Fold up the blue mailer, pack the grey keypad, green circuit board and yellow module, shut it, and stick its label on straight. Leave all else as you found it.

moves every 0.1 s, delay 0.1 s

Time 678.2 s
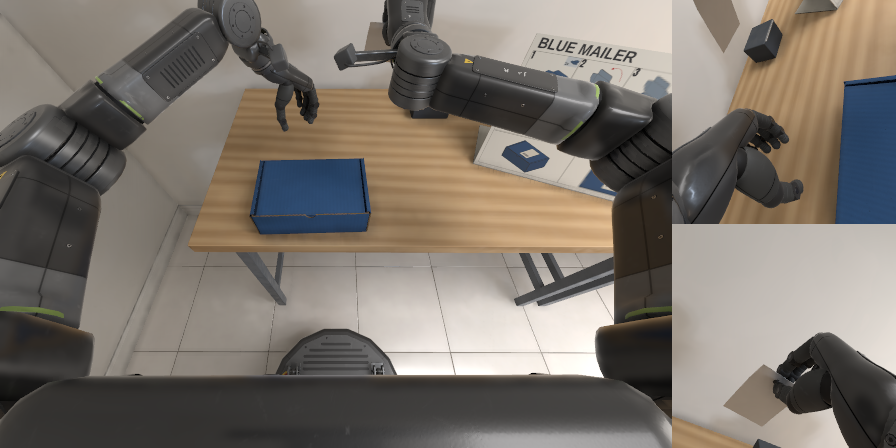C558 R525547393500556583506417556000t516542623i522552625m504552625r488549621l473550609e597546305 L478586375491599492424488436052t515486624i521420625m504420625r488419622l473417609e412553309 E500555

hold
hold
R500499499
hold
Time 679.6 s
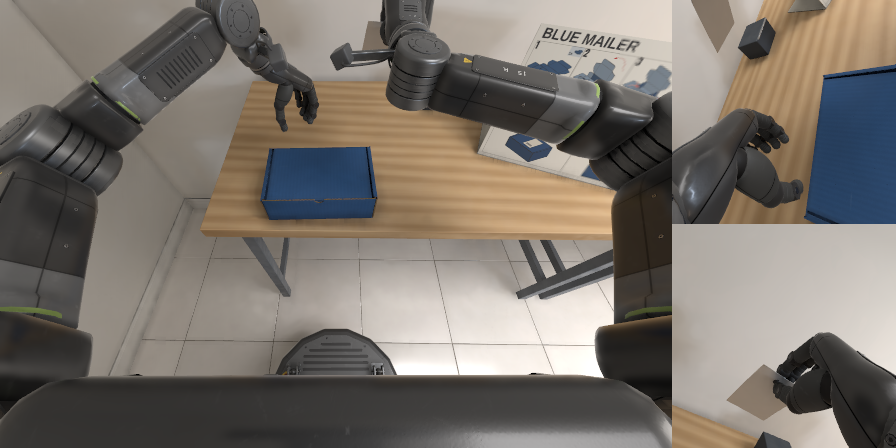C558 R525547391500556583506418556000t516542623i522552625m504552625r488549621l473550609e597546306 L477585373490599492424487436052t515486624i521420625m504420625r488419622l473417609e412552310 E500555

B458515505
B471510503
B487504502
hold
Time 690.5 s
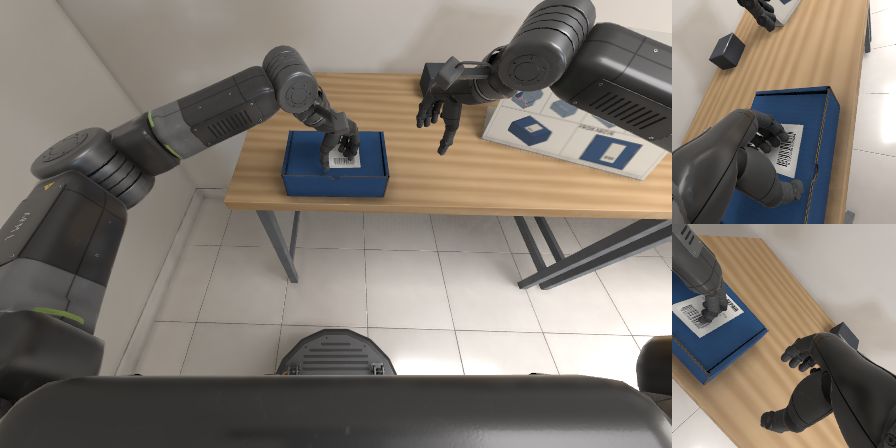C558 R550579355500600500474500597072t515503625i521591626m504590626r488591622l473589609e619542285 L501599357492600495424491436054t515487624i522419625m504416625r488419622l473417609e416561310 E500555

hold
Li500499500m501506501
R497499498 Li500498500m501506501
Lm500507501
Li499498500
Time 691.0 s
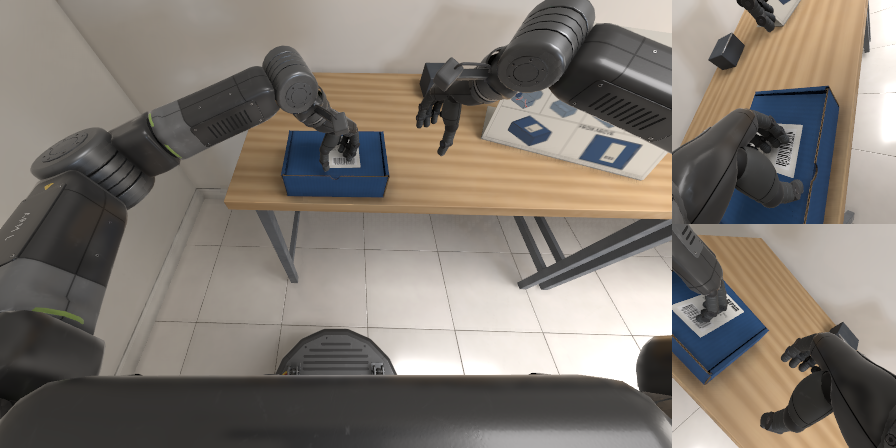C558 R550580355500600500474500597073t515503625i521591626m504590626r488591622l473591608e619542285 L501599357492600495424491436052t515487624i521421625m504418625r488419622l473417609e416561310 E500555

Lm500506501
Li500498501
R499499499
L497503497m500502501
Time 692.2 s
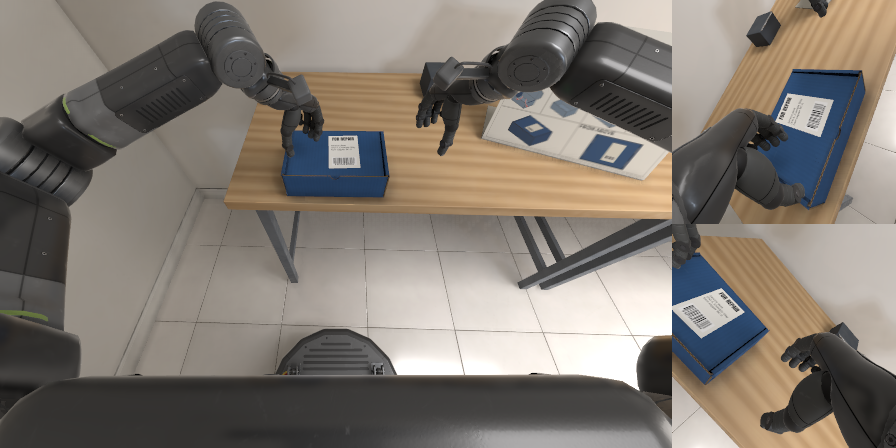C558 R550579355500600500474500597073t515503625i521591626m504590626r488591622l473591608e619542285 L478584355496600495443494418061t515491624i521415626m504415625r488414622l473412609e402553304 E500555

L424486496504474498500t500505500i500495500m500495500r500495500l500497499
L440489497503479498500l500496499
L467494497502488499500
hold
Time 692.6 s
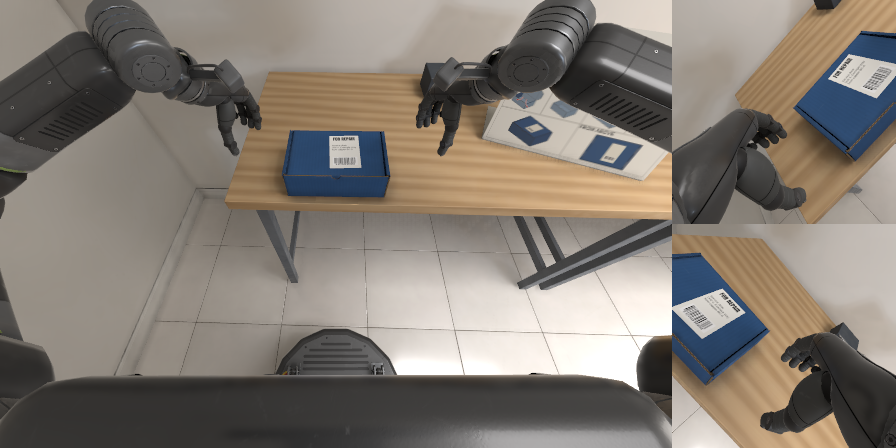C558 R550579355500600500474500597073t515503625i521591626m504590626r488591622l473591608e620542285 L451579354500600500473500404071t515496624i521410626m504410625r488409622l473410609e383553288 E500555

hold
L501499500
hold
hold
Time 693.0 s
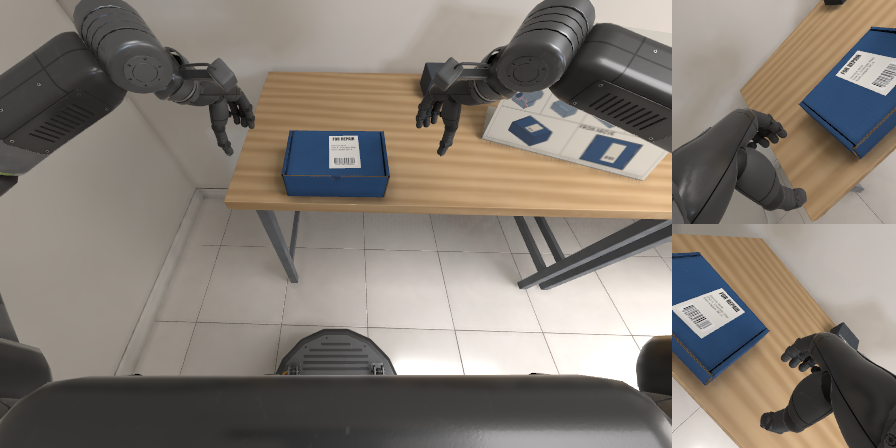C558 R550579355500600500474500597073t515503625i521591626m504590626r488591622l473591608e620542285 L450579354500600500475500403072t515496624i521410626m504409625r488409622l473408608e382553286 E500555

hold
hold
hold
hold
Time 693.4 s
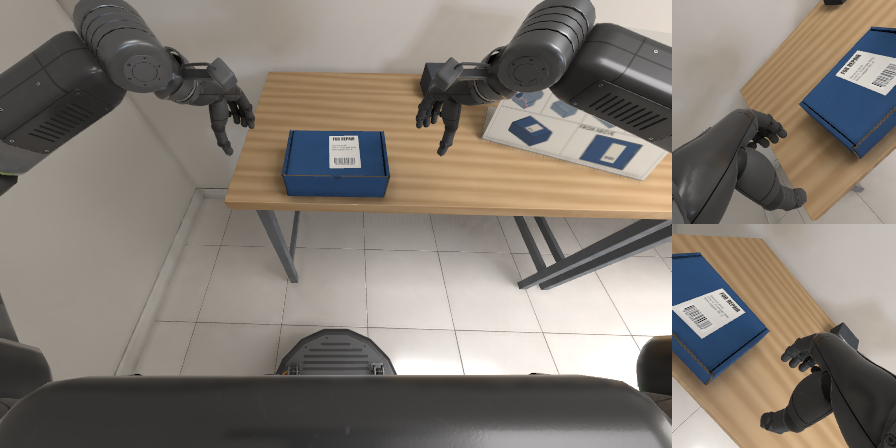C558 R550579355500600500474500597073t515503625i521591626m504590626r488591622l473591608e620542285 L450579354500600500474500403072t515496624i521410626m504409625r488409622l473408608e382553287 E500555

hold
hold
hold
hold
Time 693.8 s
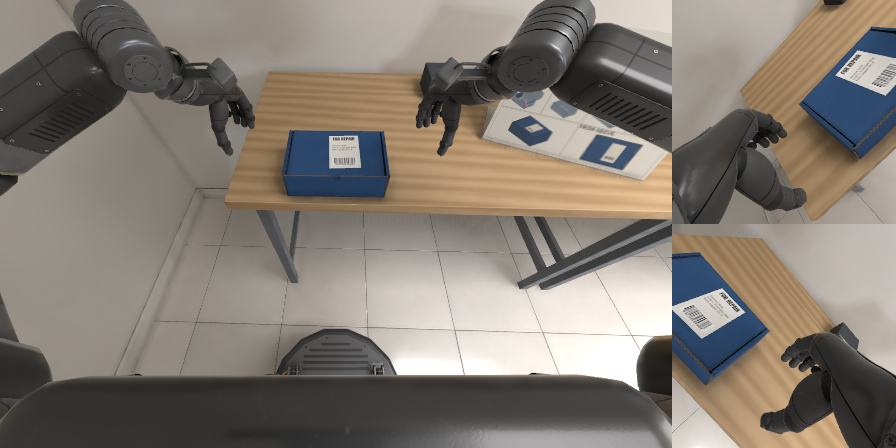C558 R550579355500600500474500597073t515503625i521591626m504590626r488591622l473591608e620542285 L450579354500600500474500403072t515496624i521410626m504409625r488409622l473408608e382553287 E500555

done
